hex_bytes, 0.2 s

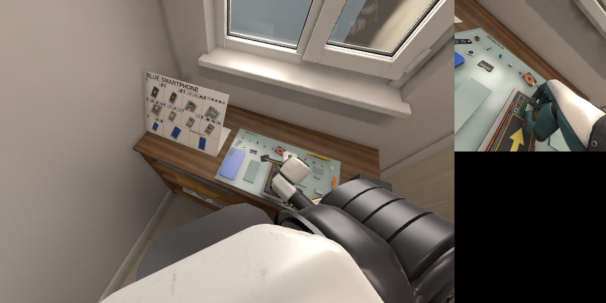R 247 669 335, 0 100 1, 39 -1 92, 5, tips 17 32 107, 18 60 108, 7 44 69, -10 41 62, -22 39 56. Base. Camera 708, 0 85 53, 100 0 0

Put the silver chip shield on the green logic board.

7FD7FB8258127FE7BEF99800800800800800800800800800800800800800800800800800800
